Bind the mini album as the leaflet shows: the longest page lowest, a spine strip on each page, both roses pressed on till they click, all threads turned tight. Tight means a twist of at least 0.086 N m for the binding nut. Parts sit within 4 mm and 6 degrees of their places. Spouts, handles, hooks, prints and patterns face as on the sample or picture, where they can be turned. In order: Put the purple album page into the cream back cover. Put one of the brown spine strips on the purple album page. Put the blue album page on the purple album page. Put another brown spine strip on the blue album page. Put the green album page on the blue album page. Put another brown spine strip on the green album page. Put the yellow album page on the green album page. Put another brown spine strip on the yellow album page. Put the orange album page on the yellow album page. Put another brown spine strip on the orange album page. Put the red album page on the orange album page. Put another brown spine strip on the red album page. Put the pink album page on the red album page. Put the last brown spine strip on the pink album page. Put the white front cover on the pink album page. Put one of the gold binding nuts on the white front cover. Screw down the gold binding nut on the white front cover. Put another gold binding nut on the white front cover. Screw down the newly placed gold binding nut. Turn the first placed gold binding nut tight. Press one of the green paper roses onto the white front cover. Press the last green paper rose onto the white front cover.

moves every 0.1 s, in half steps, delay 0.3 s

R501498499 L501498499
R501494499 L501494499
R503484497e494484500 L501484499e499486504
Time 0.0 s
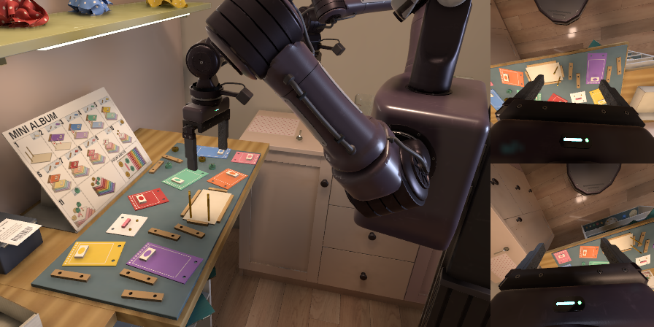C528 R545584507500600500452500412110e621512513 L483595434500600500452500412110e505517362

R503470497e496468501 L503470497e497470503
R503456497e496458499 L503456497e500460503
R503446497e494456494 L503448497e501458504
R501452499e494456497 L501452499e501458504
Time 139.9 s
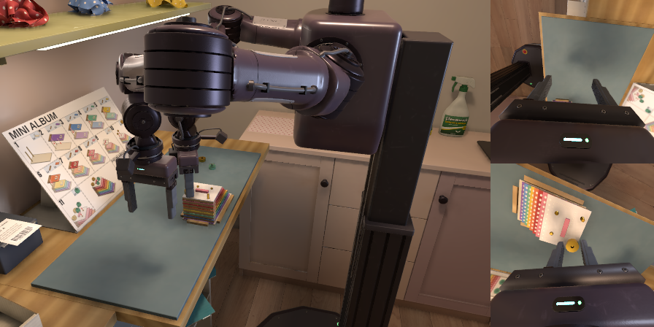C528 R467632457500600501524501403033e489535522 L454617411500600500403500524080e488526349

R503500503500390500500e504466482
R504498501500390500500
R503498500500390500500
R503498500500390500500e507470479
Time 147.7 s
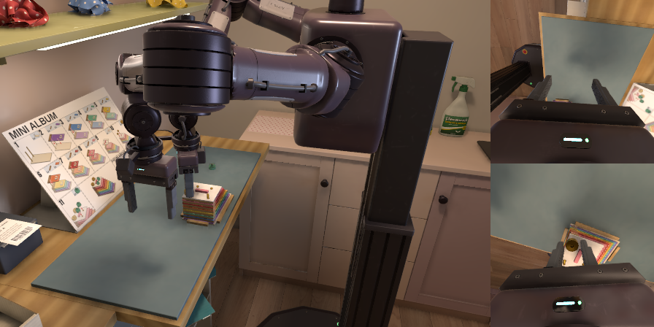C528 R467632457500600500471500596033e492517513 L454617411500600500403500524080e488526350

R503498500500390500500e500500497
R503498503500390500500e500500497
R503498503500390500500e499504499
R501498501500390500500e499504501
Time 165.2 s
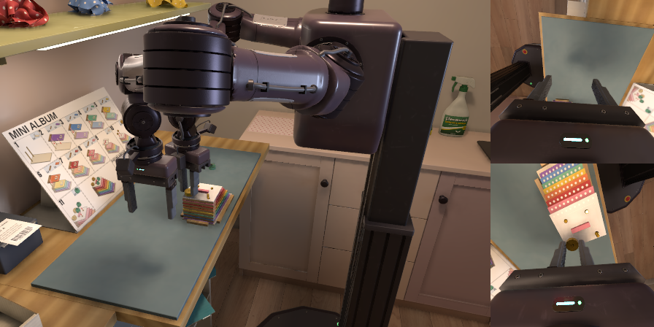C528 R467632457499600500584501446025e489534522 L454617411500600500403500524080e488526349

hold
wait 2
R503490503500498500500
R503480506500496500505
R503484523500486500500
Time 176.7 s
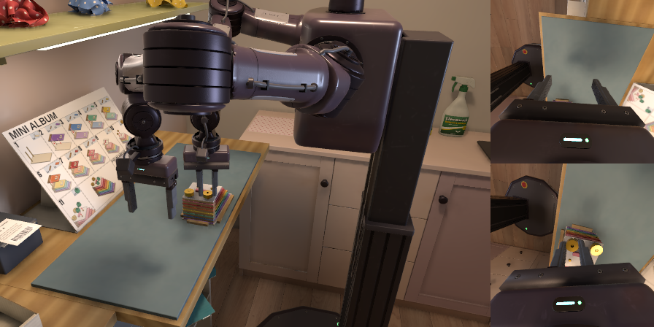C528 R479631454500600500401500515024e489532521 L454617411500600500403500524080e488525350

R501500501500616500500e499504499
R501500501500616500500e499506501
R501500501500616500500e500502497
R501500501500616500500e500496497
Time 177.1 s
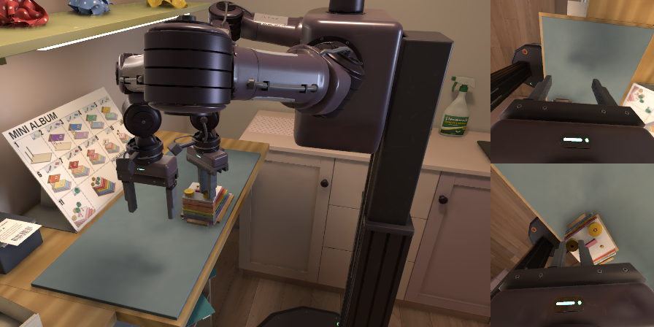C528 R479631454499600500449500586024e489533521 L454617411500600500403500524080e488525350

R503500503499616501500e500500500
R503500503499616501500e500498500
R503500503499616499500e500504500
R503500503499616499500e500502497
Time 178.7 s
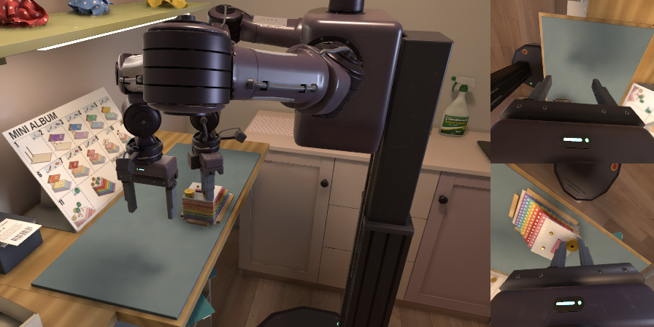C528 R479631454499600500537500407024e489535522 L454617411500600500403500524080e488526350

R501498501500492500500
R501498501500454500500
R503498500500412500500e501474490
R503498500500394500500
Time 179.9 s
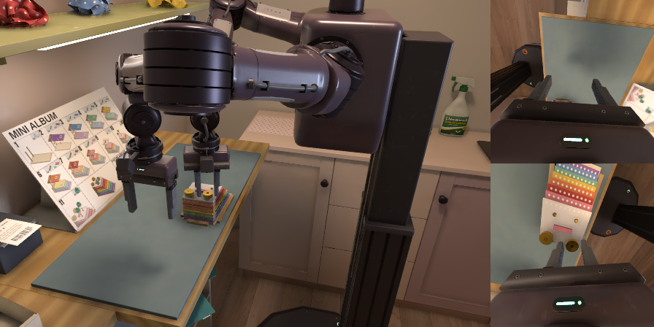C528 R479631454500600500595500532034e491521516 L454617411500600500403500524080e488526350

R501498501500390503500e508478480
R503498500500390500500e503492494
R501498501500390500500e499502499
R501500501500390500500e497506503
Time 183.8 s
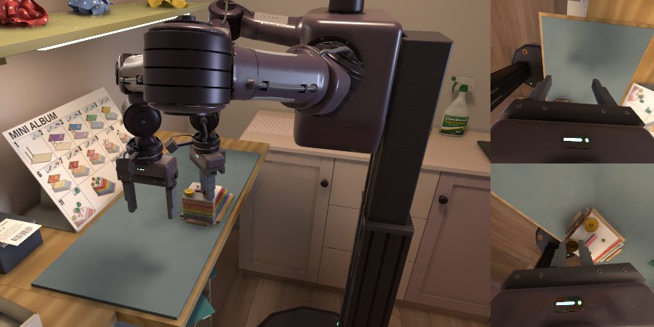C528 R479632454500600500459500591024e489532521 L454617411500600500403500524080e488526350

R503498503499608501500e500502500
R503498503499608501500e500502500
R501500501500608500500e499504501
R503500500500608500500e500494494
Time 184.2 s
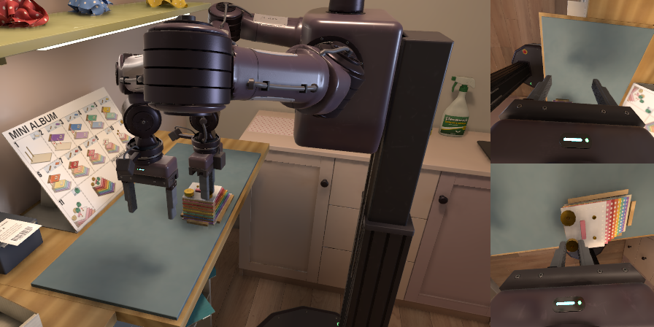C528 R479632454499600500549500587024e489534521 L454617411500600500403500524080e488526350

R504498501500608500500e500500500
R504498501500608500500e500500500
R501498501500608500500e499506501
R501498501499608501500e500498500
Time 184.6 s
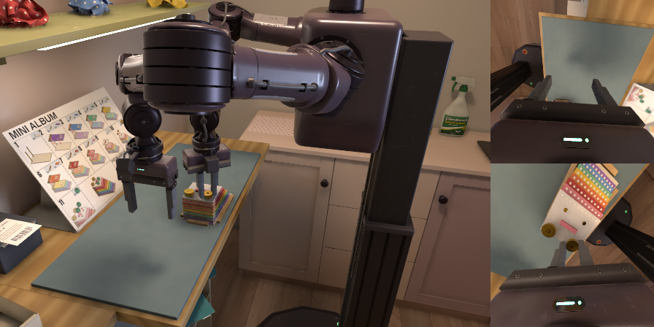C528 R479632454500600500597500523024e489534521 L454617411500600500403500524080e488526350

R503500503497608500500e501500499
R503498503499608499500e500506500
R503498503500600500510e499508499
R501500501500562500500
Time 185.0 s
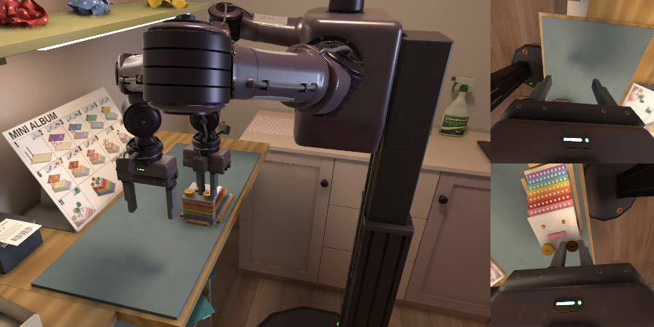C528 R479632454499600500583500444024e489533521 L454617411500600500403500524080e488526350

R504498501500522500500
hold
hold
hold
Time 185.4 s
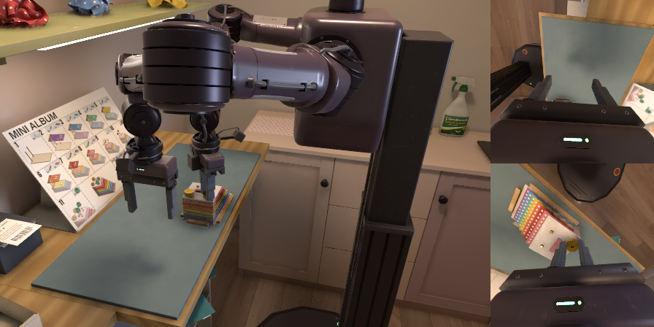C528 R479632454499600500547500412026e489535522 L454617411500600500403500524080e488525350

R501500501500492500500
R501500501500452500500e501482493
R501498501500410500500
R504498501500394500500e504464487
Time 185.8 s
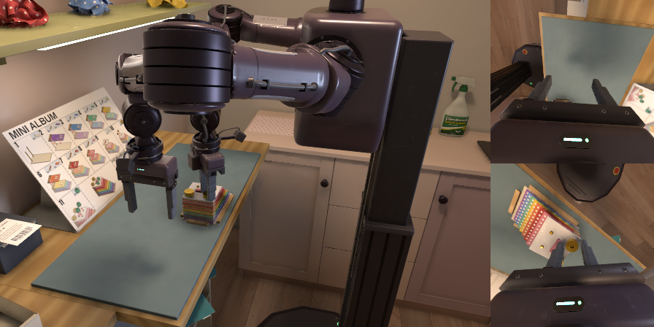C528 R479632454499600500549500413034e489535521 L454617411500600500403500524080e488525350

R504498501500390500500
R501498501500390500500
R501498501500390500500e506468483
R503498503500390500500
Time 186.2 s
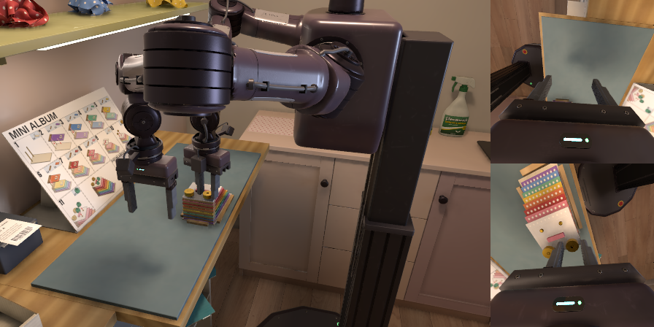C528 R479632454500600500592500460034e490529520 L454617411500600500403500524080e488526350

R503498503499390501500e510464476
R503498500499390501500
R503498500501388501500
R503498503501390501500
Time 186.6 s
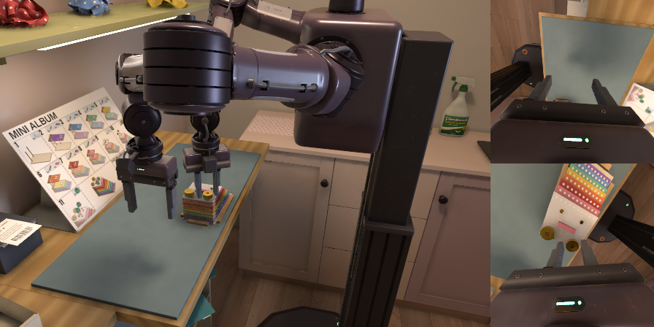C528 R479632454500600500591500542034e491522516 L454617411500600500403500524080e488525350

R503498503500390500500e504488490
R501498501500390500500e499504501
R501500501500390500500e499502499
R501500501500390500500e501496496
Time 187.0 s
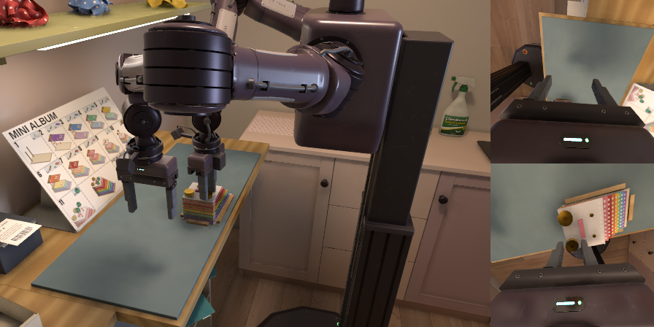C528 R479632454500600500529500596034e494514511 L454617411500600500403500524080e488526350

R501498501499390501500e500502500
R504498501500390500500e499504501
R504498501500390500500e499502499
R501498501500390500500e499504501
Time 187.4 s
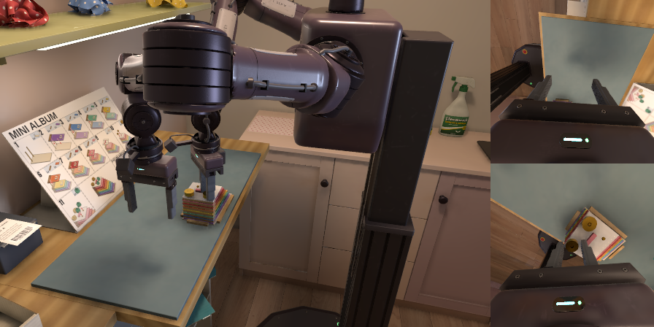C528 R479632454500600500439500579034e494514511 L454617411500600500403500524080e488526350

R501500501500390500500e497508500
R501498501500390500500e501498496
R501498501499390501500e500498497
R504498501499390501500e500500500
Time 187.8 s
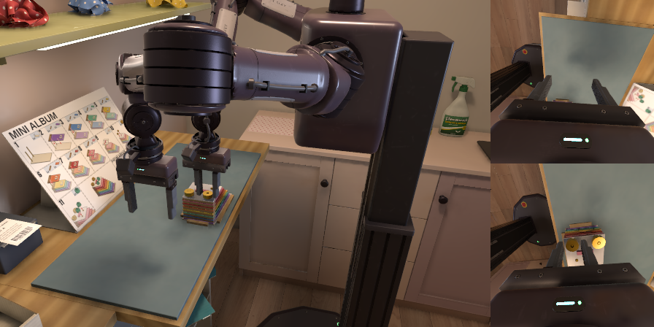C528 R479632454500600500400500507034e494514511 L454617411500600500403500524080e488526350

R504500501500390500500e501498496
R503500503501388501500
R503498500501396501487
R504498501500436500500
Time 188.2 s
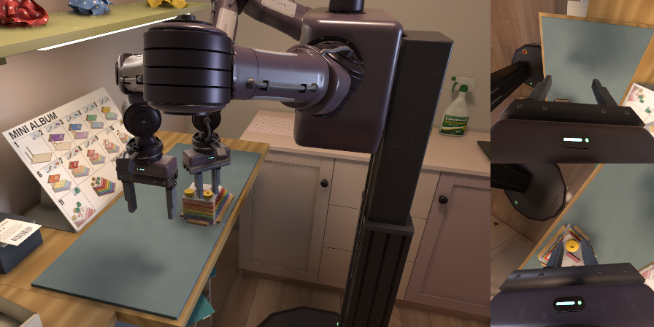C528 R479632454500600500429500430034e494513510 L454617411500600500403500524080e488526350

hold
R501498504500498500500
hold
hold
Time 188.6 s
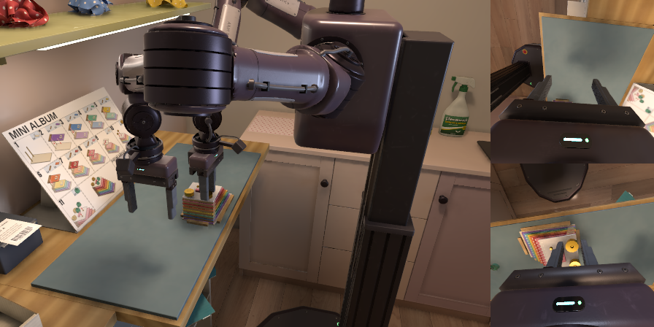C528 R480632454500600500471500404034e496509507 L454617411500600500403500524080e488526350

hold
R501498501500500500496
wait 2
R501498501500548500500
R501500501500594500500
R501500501500608500500
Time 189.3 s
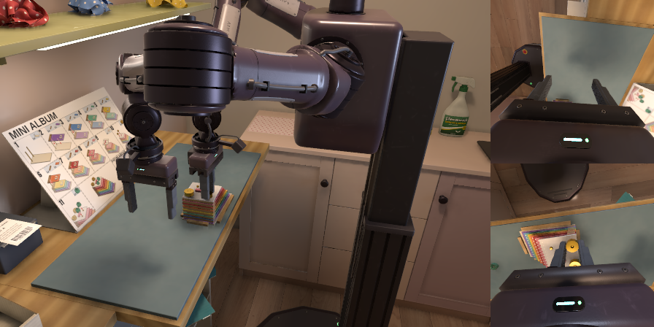C528 R479632454500600500471500404024e496509507 L454617411500600500403500524080e488526350

R501498501500610500500
R503498503500610500500
R503498503500610500500
R503500503499610501500
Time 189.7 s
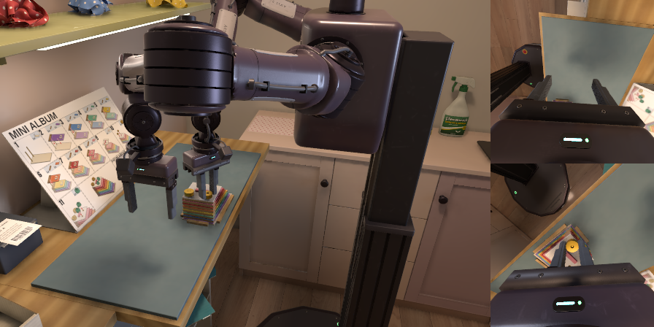C528 R479632454500600500418500443024e493514511 L454617411500600500403500524080e488526350

R503500503499610501500
R503498503500608500500
R503498500500608500500
R503498500500610500500
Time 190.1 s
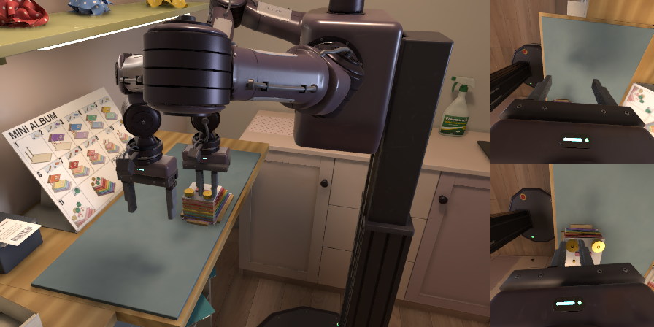C528 R479632454499600500403499523024e491523517 L454617411500600500403500524080e488526350

R503498500499610499500e496532510
R503498500497610500500e499522507
R503500500499610501500e500504503
R503498500500610500500
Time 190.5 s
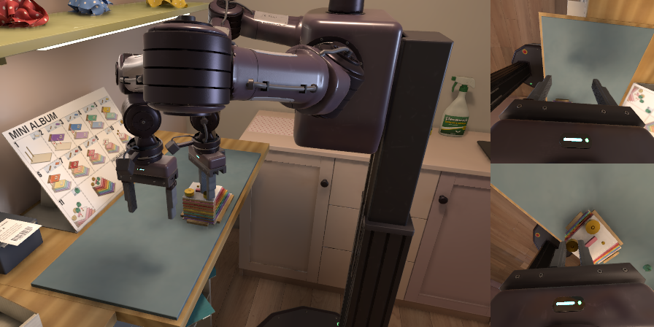C528 R479632454500600500462500592024e489532521 L454617411500600500403500524080e488525350

R503498500499610499500e500500500
R503498500497610500500e500494497
R503498500500610500500e500496497
R503498500500610500500e500500497
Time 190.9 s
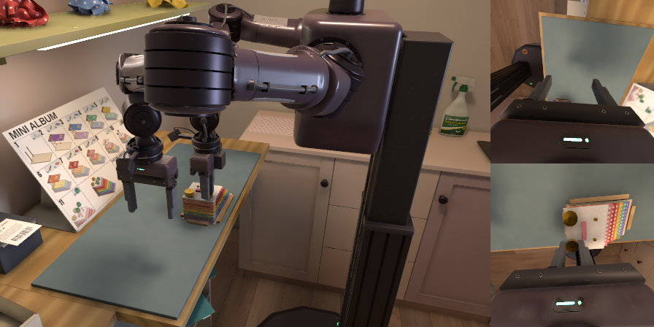C528 R479632454500600500534500594024e489534521 L454617411500600500403500524080e488526349

R503498500500610500500e500500500
R503498500500610500500e499504501
R503498500499610501500e500502500
R501498501499610501500e500500500
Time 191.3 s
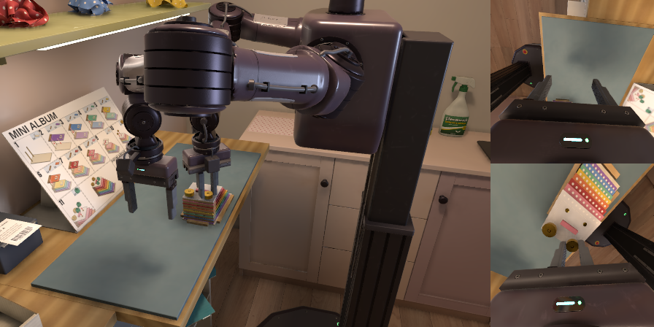C528 R479632454500600500593500537024e489533521 L454617411500600500403500524080e488526349

R501498501500610500500e500500500
R500498500500610500500e499510501
R500498500499604501510e500502500
R501500501499564501500
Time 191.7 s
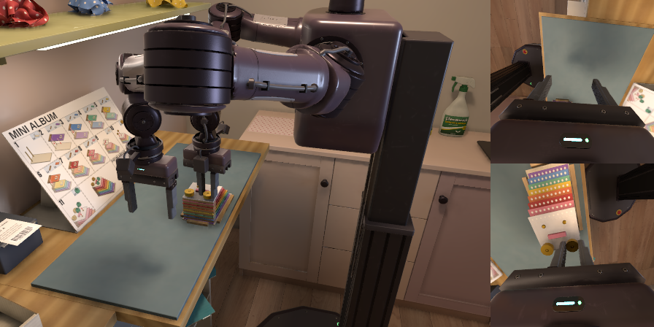C528 R479632454500600500584500446024e489534521 L454617411500600500403500524080e488526350

R501500501499522501500
hold
hold
hold
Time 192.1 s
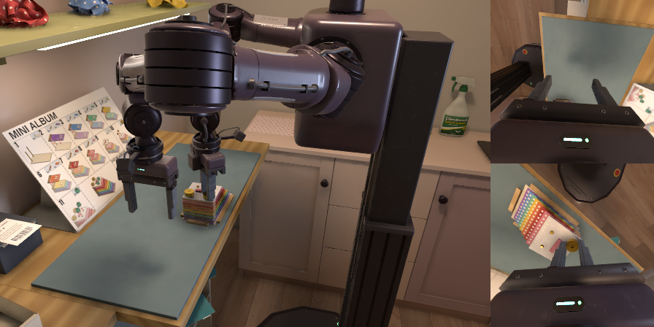C528 R480632454499600500549500413024e489534521 L454617411500600500403500524080e488526350

R504498501500492500500
R504498501500452500500e501480490
R503498503500410500500
R501498501500394500500
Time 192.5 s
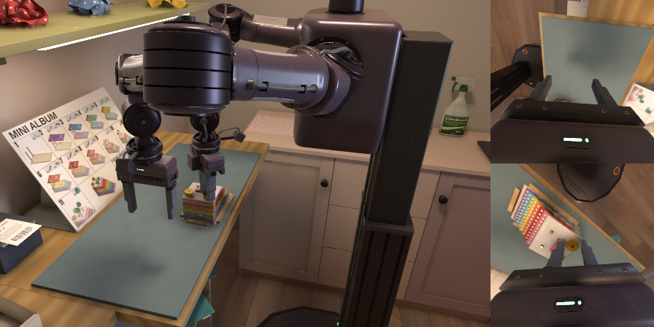C528 R479632454499600500549500413034e489534522 L454617411500600500403500524080e488526350

R503498500500390500500e504466482
R501498501501390501500
R501498501501390501500
R504498501500390500500e508466480
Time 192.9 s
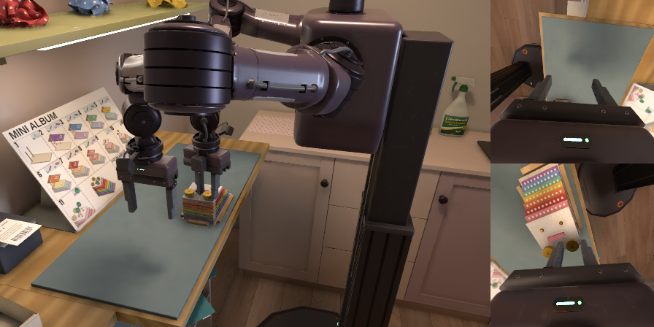C528 R479632454500600500596500471034e490527519 L454617411500600500403500524080e488525350

R503498503500390500500
R503498503500390500500
R501498501500390500500e511466475
R501498501499390501500e508478483
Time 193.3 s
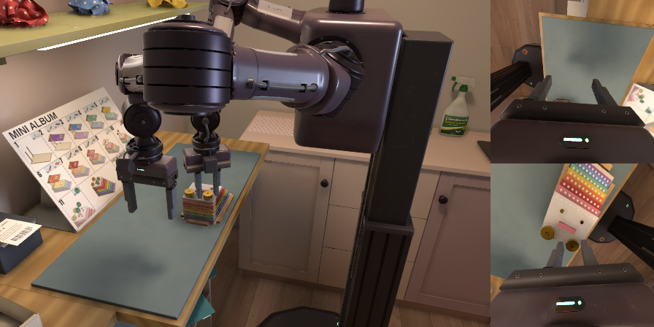C528 R479632454500600500590500543034e491521515 L454617411500600500403500524080e488525350

R503498500499390501500e503494494
R501498501500390500500e500500497
R503498503500390500500e500500497
R503500503500390500500e501498496
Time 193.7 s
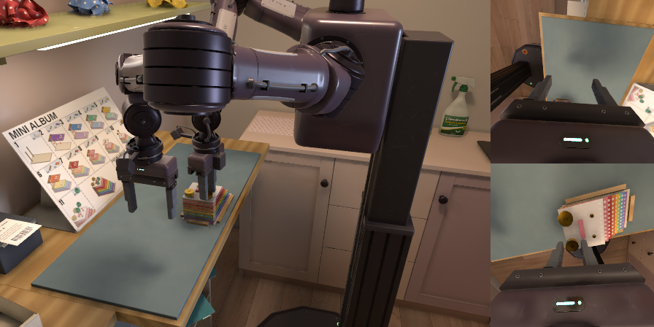C528 R479632454500600500517500599034e494514511 L454617411500600500403500524080e488526350

R501500501499390501500e500502497
R503498500499390501500e497506503
R504498501501390501500e497506500
R503498503501388501500e500502497
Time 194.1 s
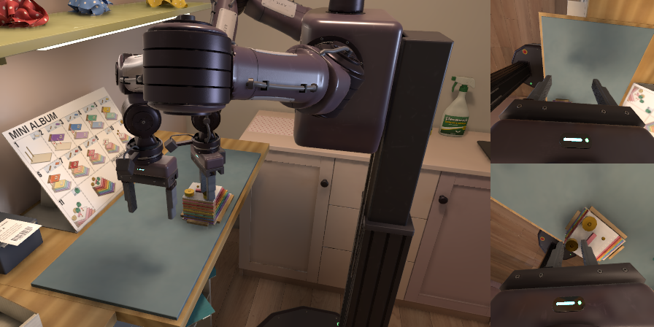C528 R479632454500600500438500578034e494514511 L454617411500600500403500524080e488526350

R501498501500388500500e499504501
R501498501500390500500e499504501
R501500501500390500500e500500494
R501500501500390500500e500500497
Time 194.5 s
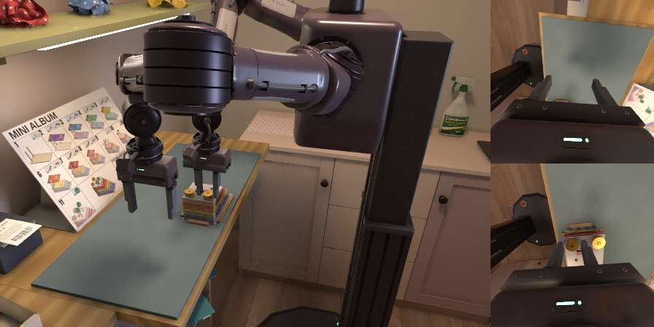C528 R479632454499600500401499515034e494514511 L454617411500600500403500524080e488526350

R503498500500390500500e500500497
R504498501500390500500e500500497
R503498503500396500487
R503498503500436500500
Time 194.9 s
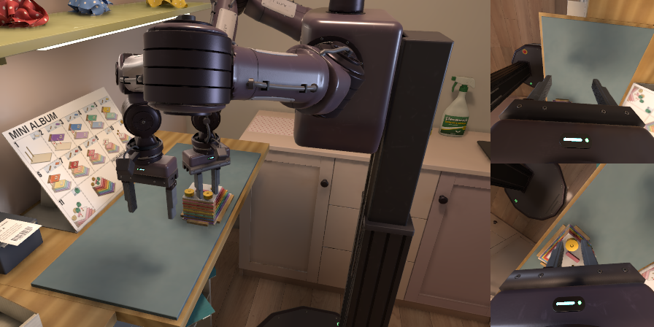C528 R479632454500600500430500429034e494514511 L454617411500600500403500524080e488526350

hold
R503500500500498500500
hold
hold
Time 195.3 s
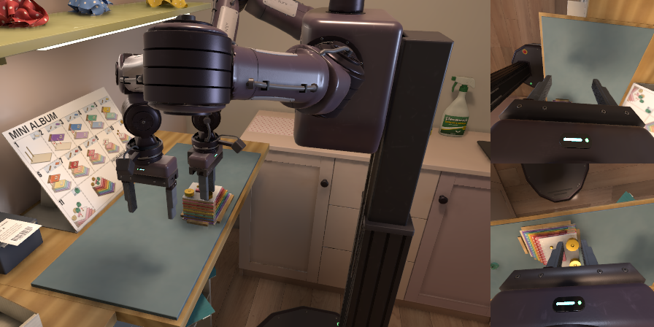C528 R479631454500600500472500404025e495511509 L454617411500600500403500524080e488526350

hold
R501500501499500501496
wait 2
R501500501500548500500
R501500501500594500500
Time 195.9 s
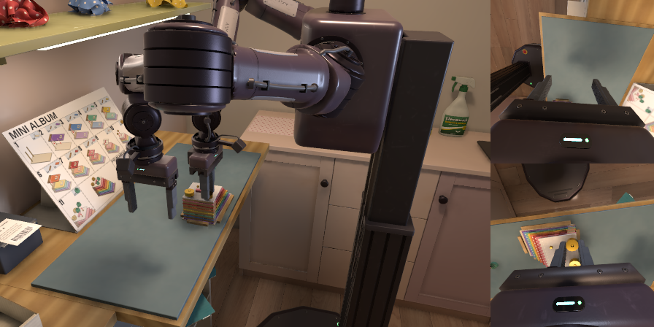C528 R479631454500600500472500404024e495511509 L454617411500600500403500524080e488526350

R501500501500610500500
R501500501500612500500
R501500501499610501500
R501500501499610501500
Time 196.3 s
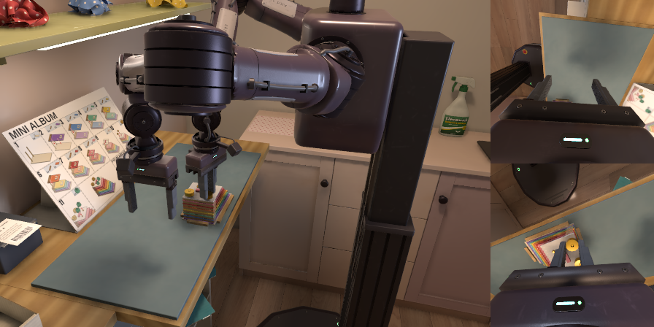C528 R479631454500600500433500426024e493517513 L454617411500600500403500524080e488526350

R501500501499610501500
R501500501500610500500
R501500501499612499500
R501500501499612501500
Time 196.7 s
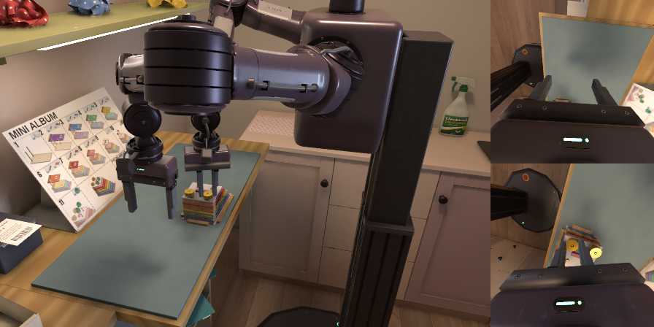C528 R479631454500600500400500491024e491523517 L454617411500600500403500524080e488526350

R501500501499610501500
R503500500500610500500e499512501
R501500501500612500500e500500497
R501500501500610500500e500498497
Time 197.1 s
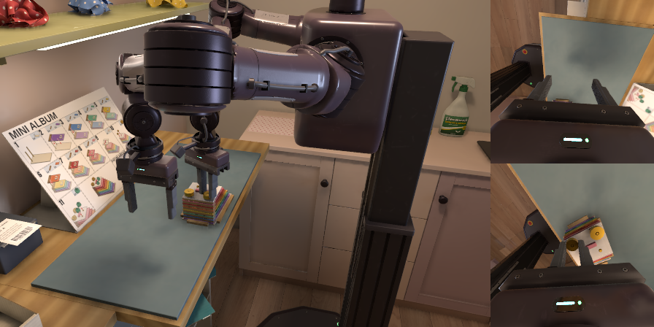C528 R479631454499600500435500576024e489533521 L454617411500600500403500524080e488526350

R501500501500610500500e499504501
R501500501500612500500e499504501
R501500501500612500500e499506501
R501500501500610500500e500498500
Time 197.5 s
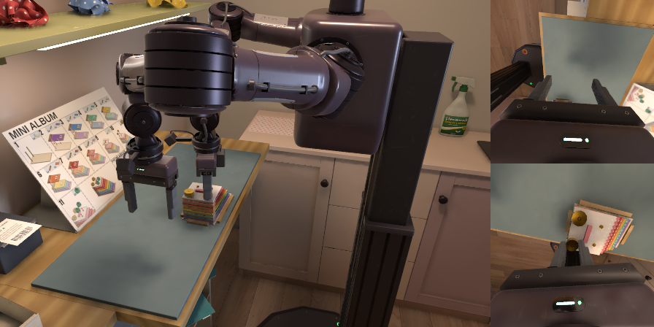C528 R479632454500600500514500599024e489533521 L454617411500600500403500524080e488526350

R503500503500610500500e500500500
R503500503500610500500e500498497
R503500503500612500500e500502500
R503500503500612500500e500500497
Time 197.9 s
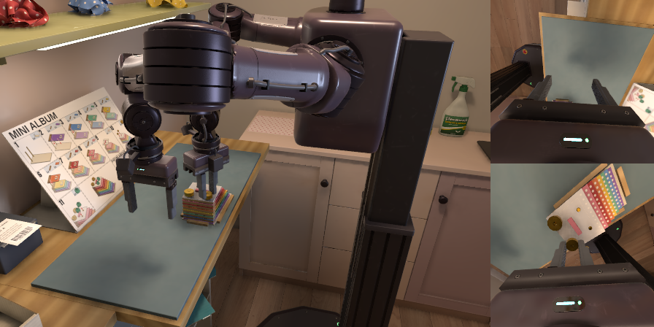C528 R479632454500600500584500554024e489534521 L454617411500600500403500524080e488526350

R503500503500610500500e499508501
R503500503500610500500e499502499
R503500503500612500500e500502500
R504500501500604500510
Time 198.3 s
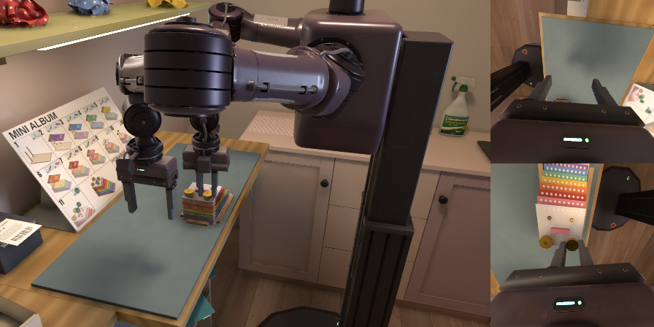C528 R479632454500600500599500483024e489533521 L454617411500600500403500524080e488526350

R504500501500564500500
hold
hold
hold
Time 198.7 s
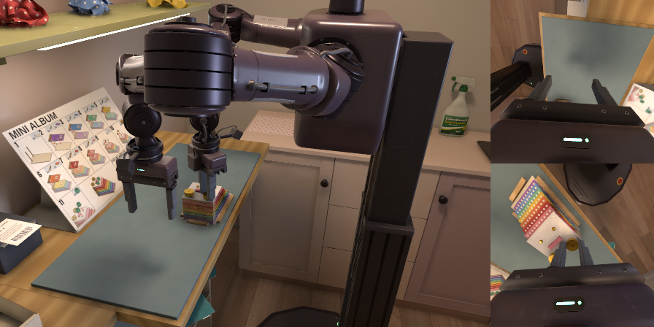C528 R479632454499600500554500416024e489535522 L454617411500600500403500524080e488526350

hold
R501498501499492501500
R501498501500454500500
R501498501500412500500e501470490
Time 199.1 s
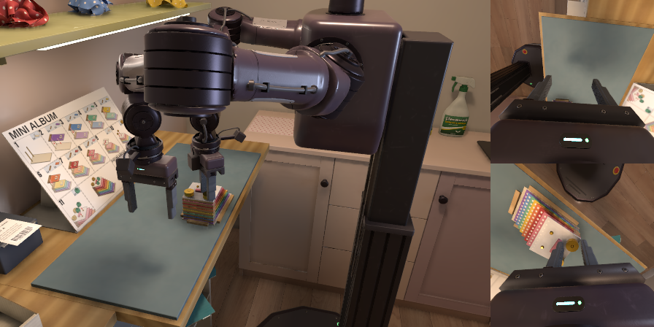C528 R479632454500600500546500411034e489536522 L454617411500600500403500524080e488526349

R503498500500394500500
R504498501500390500500
R504500501500390500500e504466484
R501498501499390501500
